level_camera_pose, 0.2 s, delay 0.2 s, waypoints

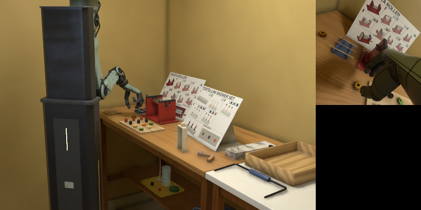R -160 598 2504, 0 100 -1, 93 0 36, 39, tips 19 27 148, 31 85 150, 9 85 150, -13 49 80. Base. Camera 1523, 0 23 97, 100 -1 0
R460650876500600499593500536039t500500500i500500500m500500500r500500500 B500500500

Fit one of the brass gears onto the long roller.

R460651876500600500593500537038t499500500i501501500m501499500
